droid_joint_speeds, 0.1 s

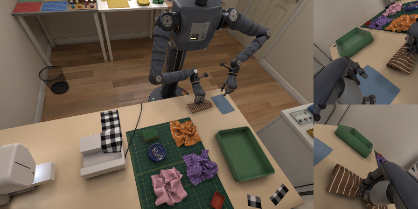R joints 40 20 -103 111 -26 -95 100, 407 -2 780, 42 0 -91, 91 1 42, 0, tips 14 41 125, 21 53 126, 3 52 126, -12 47 122, -28 49 109. L joints 42 71 -87 130 0 -37 83, 395 182 828, 11 -24 -96, -94 30 -18, 25, tips 15 -19 124, 15 -75 125, 6 -43 74, -10 -40 66, -22 -39 60. Torso joints 710. Base. Camera 954 -574 1677, -54 23 -81, 28 96 8

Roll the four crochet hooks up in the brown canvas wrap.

[0.00, 0.00, 0.00, 0.00, 0.00, 0.00, 0.00, 0.93, -0.005, -0.119, 0.024, 0.005, 0.091, 0.015, -0.004, 0.071, 0.010, 0.004, 0.058, 0.000, 0.005, 0.081, 0.005, 0.00, 0.00, 0.00, 0.00, 0.00, 0.00, 0.00, 0.74, 0.000, 0.000, 0.000, 0.000, 0.000, 0.000, 0.000, 0.000, 0.000, 0.000, 0.000, 0.000, 0.000, 0.000, 0.000, 0.000, 0.000, 0.000, 0.00]
